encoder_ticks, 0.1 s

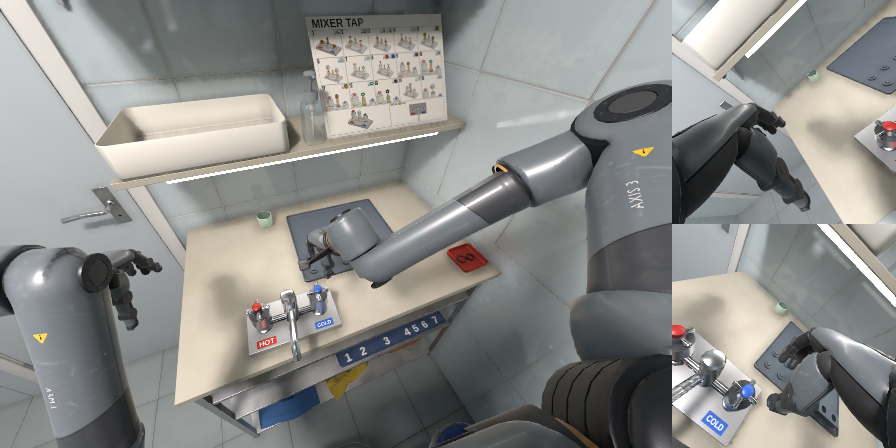R joints 100 67 -121 133 33 -49 103, 504 -89 196, 0 0 -100, 98 19 0, 50, tips 16 13 123, 27 80 124, 6 80 124, -13 40 66. L joints 11 8 2 138 7 -112 7, 468 266 272, 0 0 -100, -100 0 0, 96, tips 17 13 122, 29 -106 123, 6 -107 125, -18 -107 121. Torso joints 760. Base. Camera 130 -23 680, 71 -19 -68, -26 -96 0
3190,2814,674,3563,2428,1486,3214,50,16,13,123,27,80,124,6,80,124,-13,40,66,2173,2137,2069,3622,2125,775,2130,96,17,13,122,29,-106,123,6,-107,125,-18,-107,121,760,0,0,2048

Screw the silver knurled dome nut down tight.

3205,2898,638,3555,2429,1589,3095,50,17,13,123,27,80,124,6,80,124,-13,40,66,2169,2137,2069,3621,2125,780,2129,96,17,13,122,29,-106,123,6,-107,125,-18,-107,121,761,0,0,2048
